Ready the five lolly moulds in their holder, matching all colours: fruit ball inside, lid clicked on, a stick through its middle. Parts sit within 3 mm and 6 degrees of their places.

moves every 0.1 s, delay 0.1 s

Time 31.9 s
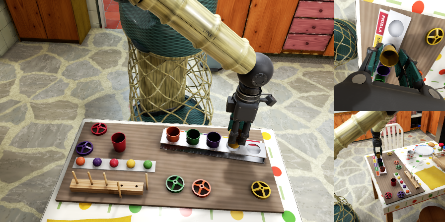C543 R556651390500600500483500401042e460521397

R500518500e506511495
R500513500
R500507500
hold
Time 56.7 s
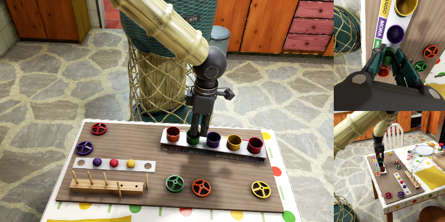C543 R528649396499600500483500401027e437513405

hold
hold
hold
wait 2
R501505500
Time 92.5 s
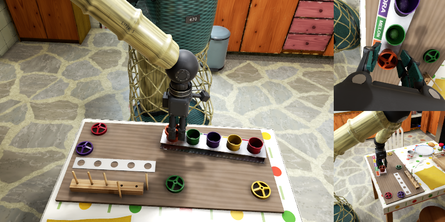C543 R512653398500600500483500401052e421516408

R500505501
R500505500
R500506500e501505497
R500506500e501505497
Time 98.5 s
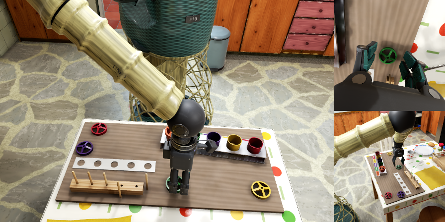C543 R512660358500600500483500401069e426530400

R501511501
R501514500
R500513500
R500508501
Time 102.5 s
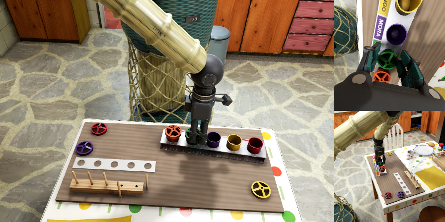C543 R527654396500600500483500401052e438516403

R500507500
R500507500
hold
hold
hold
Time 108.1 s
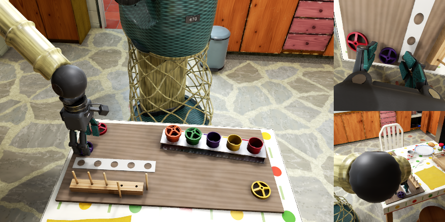C543 R439660391500600500483500401069e361533450

hold
hold
hold
R500500500
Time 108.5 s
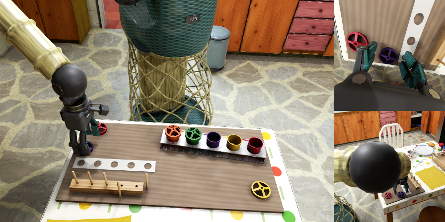C543 R439660391500600500483500401069e362531450

hold
hold
R500505500
R501511500
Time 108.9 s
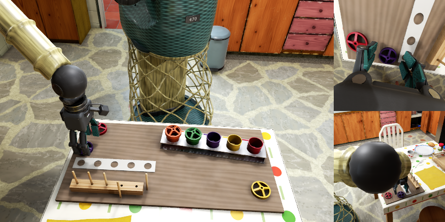C543 R439661391500600500483500401069e362532449

R501513500
R500512500
R500508500
R501504501
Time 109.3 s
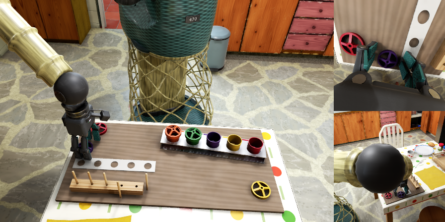C543 R439666391500600500483500401069e363534446

R501501501
hold
R500500500500500500481
hold
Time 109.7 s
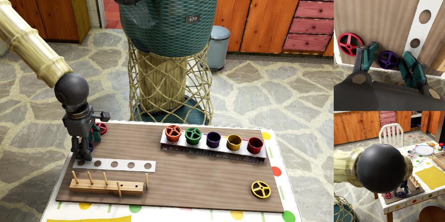C543 R440667391500600500483500401069e363534446

hold
hold
hold
R501501501500500500494
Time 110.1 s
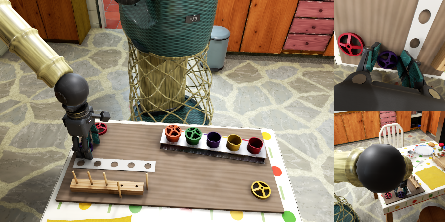C543 R440667391500600500483500401054e363534446

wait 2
R500501500
R500499500
R502492500e498498504
R508483501e500493504
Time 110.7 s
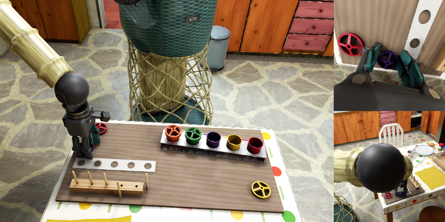C543 R440666391500600500483500401054e363533447

R523475502e509487496
R538473502e519483485
R547477502e528481476
R552481502e535480471
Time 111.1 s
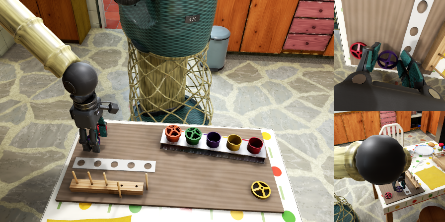C543 R452656392499600500483499401054e371526441

R554486502e540481469
R555488502e543481470
R555489502e545483471
R555490502e547484473
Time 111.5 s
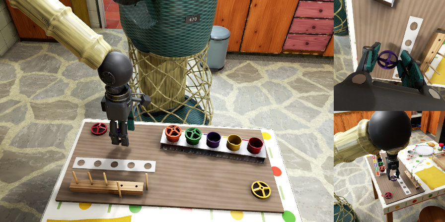C543 R475650392499600500483499401054e391517426

R554491502e548486475
R555492502e548488477
R555492502e549489479
R555492502e548491482
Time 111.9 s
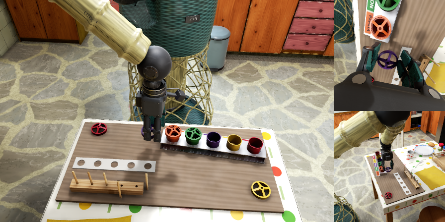C543 R499646392499600500483499401054e413511416

R555492502e549493484
R555494501e549495485
R556496501
R554500502
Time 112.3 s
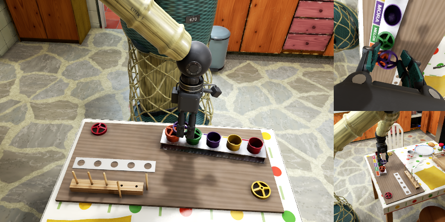C543 R523643393499600500483499401054e436508408

R548507501500500499500e545506487
R539513500
R523515500
R508513500
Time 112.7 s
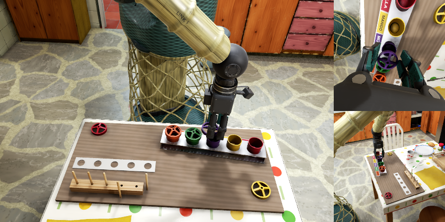C543 R543647393499600500483500401054e454510403

R501507499
R499503499
hold
R500500500
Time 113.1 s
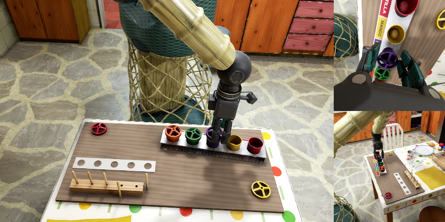C543 R543650393500600500483500401054e455511403

hold
hold
hold
R500503500500500500490
R500506500
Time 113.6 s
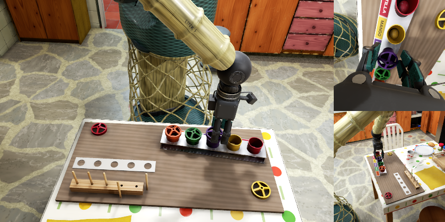C543 R543650393500600500483500401054e455512403

R500507500
R500507500
R500506500
R501505500
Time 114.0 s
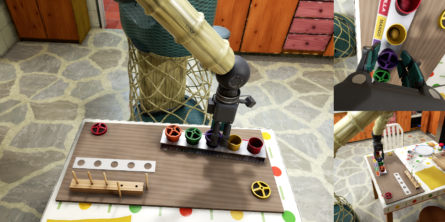C543 R543653393500600500483500401054e457513402

R501505501
R500506501e499506497
R500507501e498507496
Re499505497
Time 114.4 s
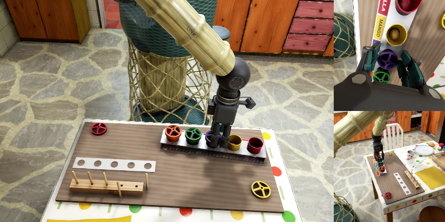C543 R543654393499600499483499401054e457514401

R500507500
hold
hold
R500503501
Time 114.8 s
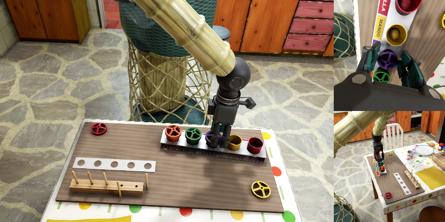C543 R543654393499600500483499401054e457514401

R500498501
R500494501
R500490500
R500491500
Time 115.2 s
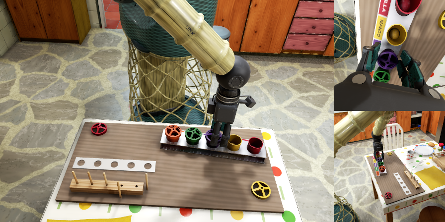C543 R543652393500600500483500401054e455513402

R500495500
R500498500
hold
hold
hold
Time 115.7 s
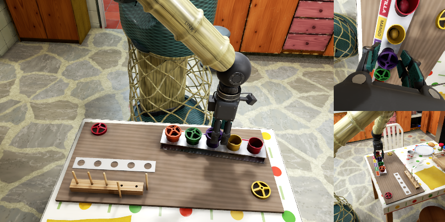C543 R543651393500600500483500401054e455512402

hold
R500502500
R500505500
R500507500
R501507500
R501505501
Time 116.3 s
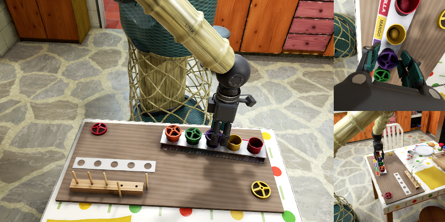C543 R543653393500600500483500401054e456513402

R500504501
hold
hold
R500501500501500500511
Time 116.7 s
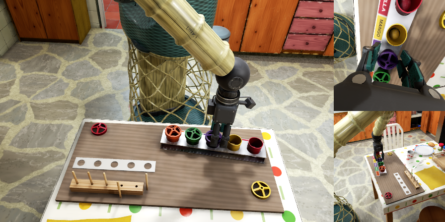C543 R543654393500600500483500401054e457513401

hold
hold
hold
hold
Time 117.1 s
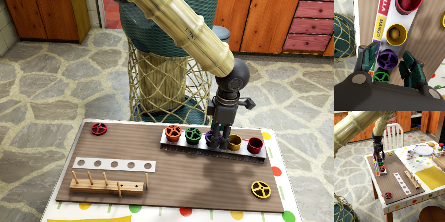C543 R543654393500600500483500401065e456514401

hold
R501491500
R502483498e493494504
R508479491e494496503
R515482481500500500505e501500500
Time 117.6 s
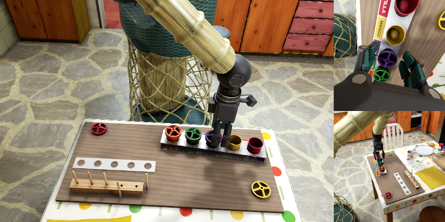C543 R544649392500600500483500401065e455512402

R524494470e513509494
R529507464e523519488
R532513461e527525486
R532514460e528526487
